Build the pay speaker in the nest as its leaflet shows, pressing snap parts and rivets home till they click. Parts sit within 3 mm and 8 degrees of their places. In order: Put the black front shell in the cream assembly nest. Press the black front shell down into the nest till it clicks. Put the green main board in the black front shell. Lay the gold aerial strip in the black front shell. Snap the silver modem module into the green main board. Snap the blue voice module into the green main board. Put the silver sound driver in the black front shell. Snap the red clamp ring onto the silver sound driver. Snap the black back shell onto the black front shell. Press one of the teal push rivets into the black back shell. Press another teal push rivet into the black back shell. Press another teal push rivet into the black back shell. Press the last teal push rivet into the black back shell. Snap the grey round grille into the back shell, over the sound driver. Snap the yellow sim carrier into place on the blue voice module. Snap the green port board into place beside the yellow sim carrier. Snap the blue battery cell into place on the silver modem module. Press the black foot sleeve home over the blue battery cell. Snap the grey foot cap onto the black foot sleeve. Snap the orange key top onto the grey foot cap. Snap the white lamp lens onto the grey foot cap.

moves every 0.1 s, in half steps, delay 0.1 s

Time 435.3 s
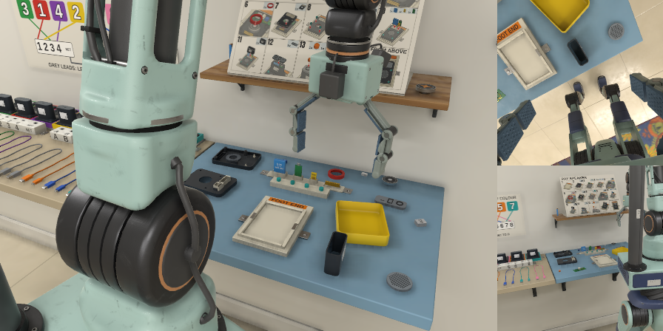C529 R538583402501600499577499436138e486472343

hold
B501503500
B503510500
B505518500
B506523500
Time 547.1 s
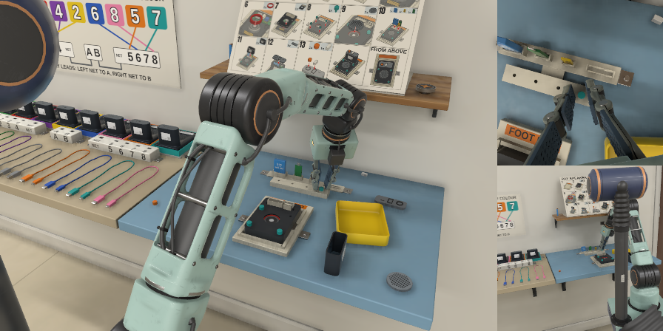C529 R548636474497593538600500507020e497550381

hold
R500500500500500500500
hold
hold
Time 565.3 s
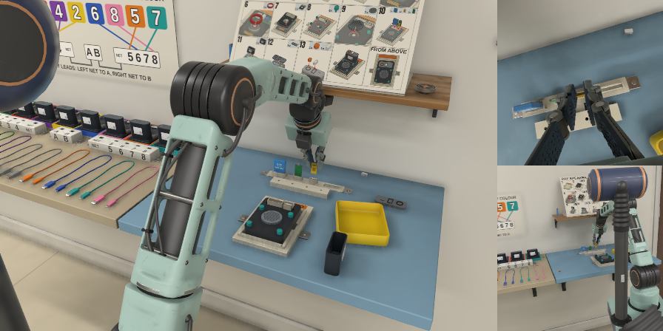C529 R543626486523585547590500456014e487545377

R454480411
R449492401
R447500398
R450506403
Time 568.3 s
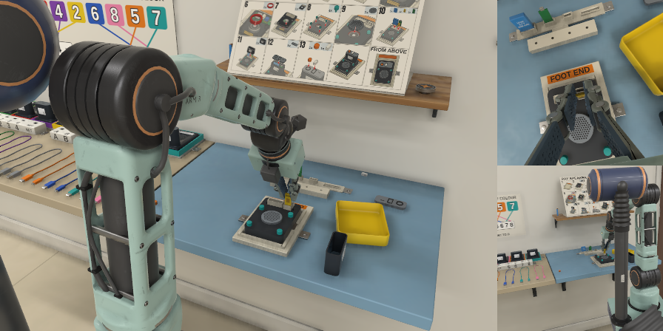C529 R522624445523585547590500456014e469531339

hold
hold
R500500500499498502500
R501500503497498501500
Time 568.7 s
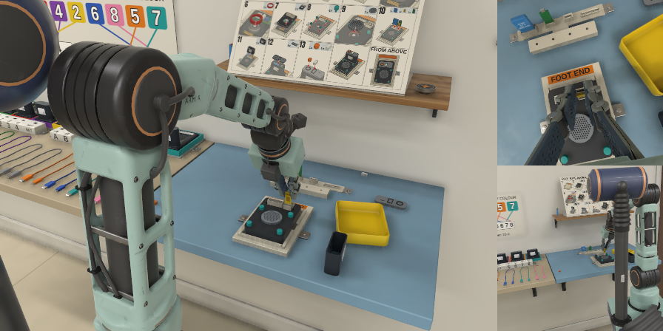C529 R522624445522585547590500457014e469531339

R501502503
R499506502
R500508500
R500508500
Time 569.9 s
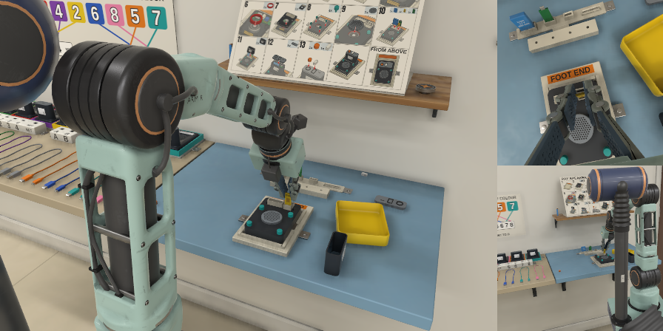C529 R522624446522586547590500457014e469531340

hold
hold
R500496500
R500492500
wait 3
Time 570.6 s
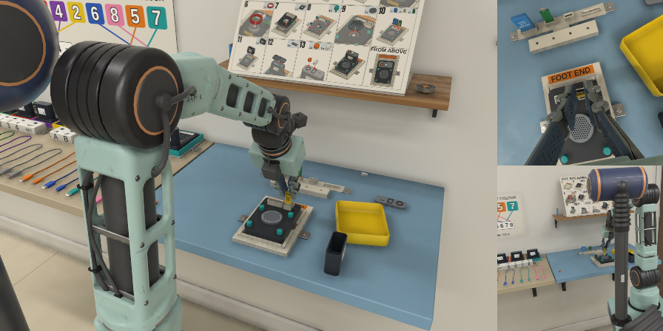C529 R522623446522586547590500457014e469531340

hold
R499500497
R499502497
R498506499
R500508500
R500508500
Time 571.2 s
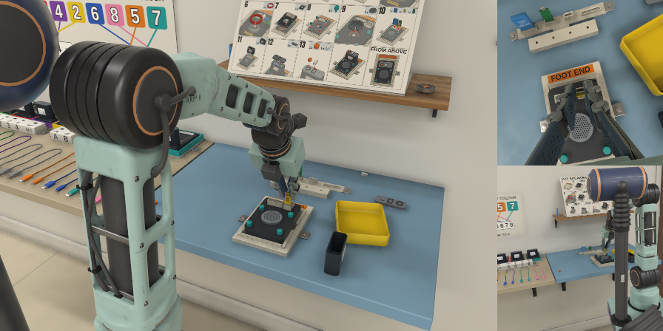C529 R522624445522586547590500457014e469531340

R500510500
R500510500
R500512500
R500514500
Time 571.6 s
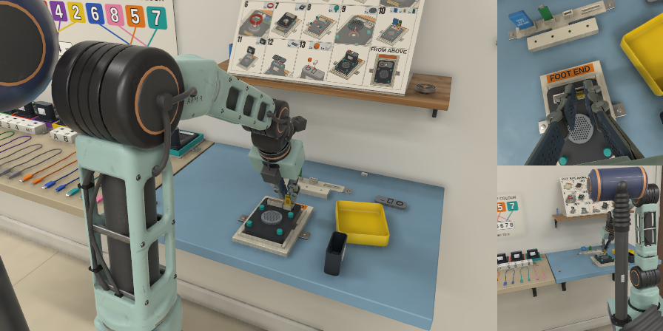C529 R522625445522585547590500457014e469531340

R500514500
R500516500
R500518500497502501500
R500520500
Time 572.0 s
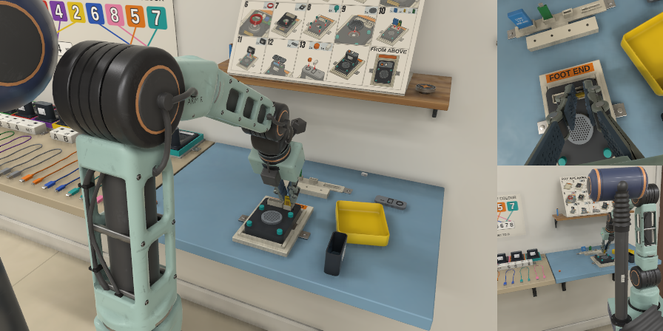C529 R522626445522585547590500457014e470531341

R500516500
R501520498
R500502500500500500500
R500502500497500501500
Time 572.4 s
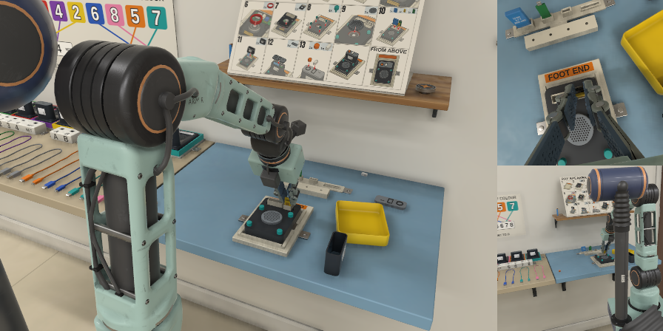C529 R522628445522585547590500456014e470531341

hold
R500502500
hold
hold
R500502500500500500514
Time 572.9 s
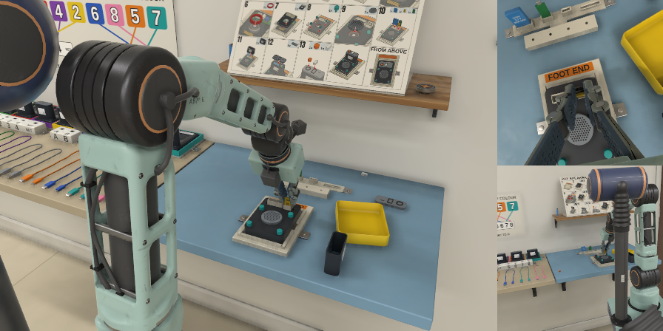C529 R522627445522586546590500457014e470531341

hold
hold
R500500500
R500494500
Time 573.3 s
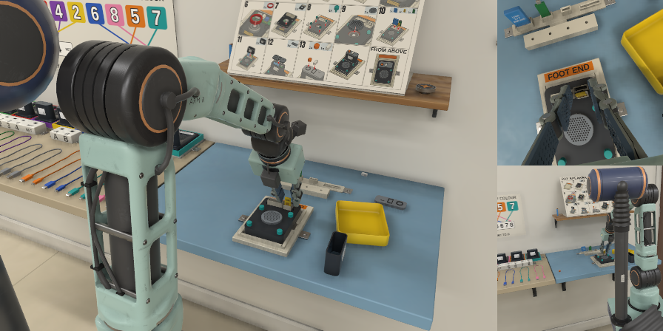C529 R522628445522586546590500457028e470531341

R499476502
R501460509
R508464540
R517478577503500499500
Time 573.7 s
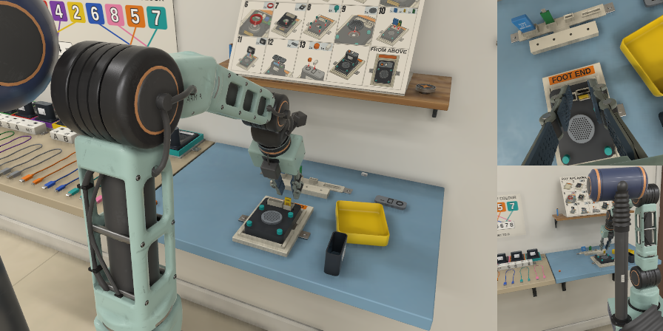C529 R523622447522586547590500456028e469531340

R521494602
R522498613505500497500
R522504613
R519508601505500497500
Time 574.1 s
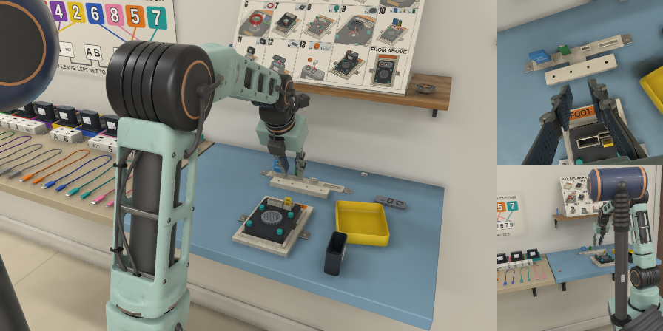C529 R527620469523585548590500456028e476534356

R517512582505500497500
R511512561505500497500
R506508532
R503502509
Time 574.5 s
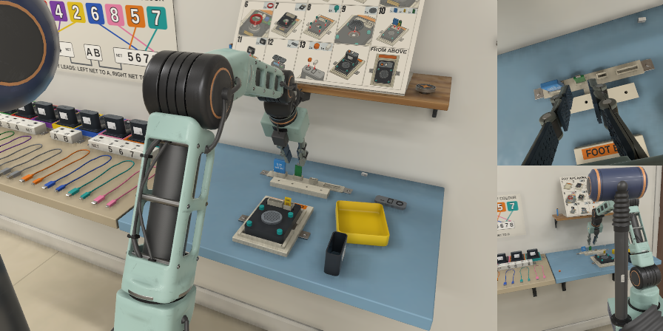C529 R530623485524584549590500456028e481540371

hold
hold
R502508507503500499500
R506516513
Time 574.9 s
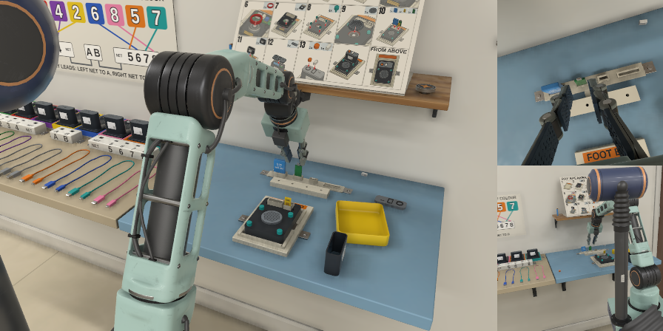C529 R531623486524583550590500456028e481541372

R508522515
R508524515
R508526515
R508524515
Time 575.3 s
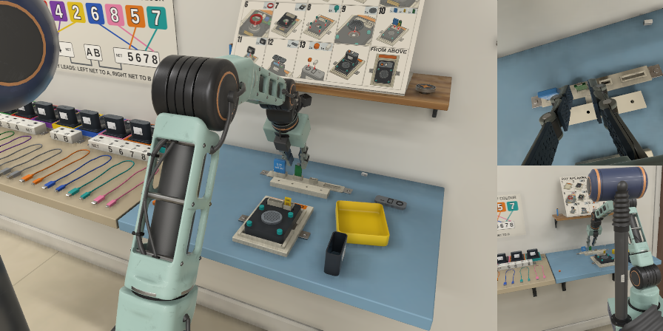C529 R532628489525583550590500456028e483543375

R508526515
R508524515
R505518510
R503508505
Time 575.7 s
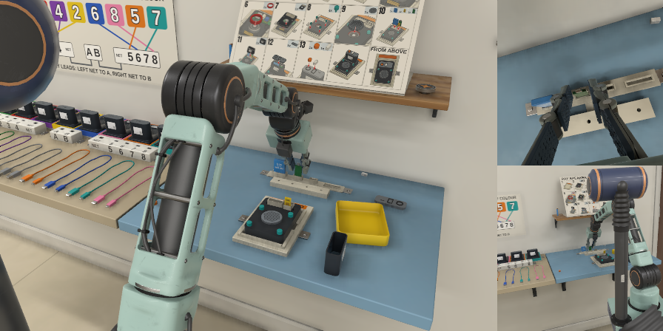C529 R534633492525583550590500456028e485545380

hold
hold
hold
R500500500500500500479
hold
